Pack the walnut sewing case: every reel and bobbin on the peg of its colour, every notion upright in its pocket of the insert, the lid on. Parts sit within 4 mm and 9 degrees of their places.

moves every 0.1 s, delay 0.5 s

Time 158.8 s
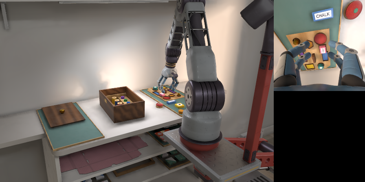C521 R549630607493599513408498461050t519467647i518533647m482533646r482467646e561497533

R505506488500498499500
R502505494
R502503497
R501501499
hold
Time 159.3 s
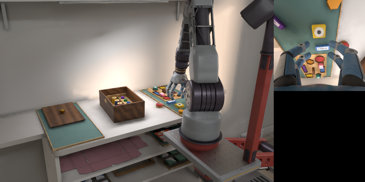C521 R559632585493599512411499454050t519467647i518533647m482533646r482467646e565491524

hold
hold
hold
R499506500
R499511500
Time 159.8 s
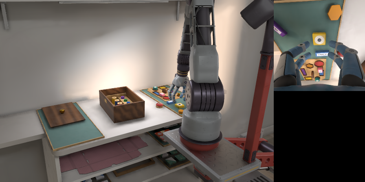C521 R560633583493599512412500453050t519467647i518533647m482533646r482467646e566491524

R499513500
R500511500
R500510500
R500508500
hold
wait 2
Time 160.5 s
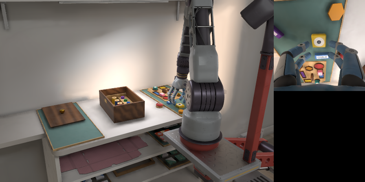C521 R559639583493599512412500453050t519467647i518533647m482533646r482467646e565493528

Rt500503500i500496500m500497500r500503500
Rt500505500i500495500m500496500r500504500
Ri500495500r500504500
Rt500505500i500495500m500496500r500504500
Rt500505500i500495500m500496500r500504500
Rt500501500m500496500r500504500
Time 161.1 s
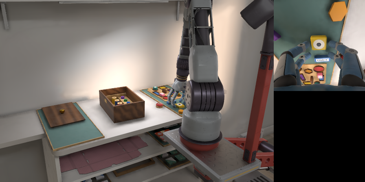C521 R559640583493599512412500453049t519467647i518533647m482533646r482467646e565494530

Rt500502499i500496499m500498500r500502500
Rt500507498i500490497m500493498r500507498
Rt500512497i500484495m500487496r500513496
Rt500513497i500483495m500486496r500514496
R500496500t500514496i500481495m500489497r500511497
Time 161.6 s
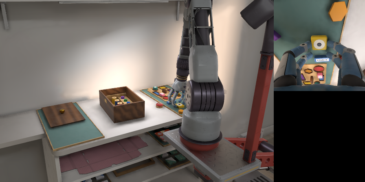C521 R559640583493599512412500453039t519472647i518528647m482526646r482474646e565494530

R500488501m500495499
R499481508t500511497i500484496m500501501r500499501
R496479520500500501500t500508498i500488497m500506502r500495502
R493482534500499501500t500507499i500491498m500508503r500492503
R490487547500499501500t500505499i500492498m500508502r500492502
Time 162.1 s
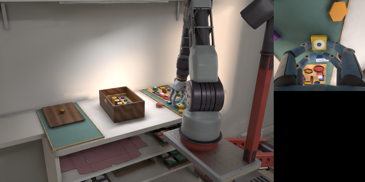C521 R559640583493599512412500453037t519474647i518526646m482513642r482487642e565494530

R488492555500499501500t500505499i500494499m500507502r500493502
R487494559500499501500t500504499i500495499r500495501
R487497561500499501500t500505499i500493499m500502501r500498501
R487499561t500507498i500490497m500497499r500502499
R487500561t500508498i500488497m500495499r500504499
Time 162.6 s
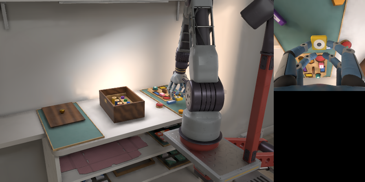C521 R556630599492599512412499452038t519473647i518527647m482519645r482481645e564494529

R487500561m500496499
R487501559501499500500i500489497
R488502557i500490498
R490503550501500499500t500506498i500491498m500502500r500499500
R492505542t500506499i500492499m500503501r500497501
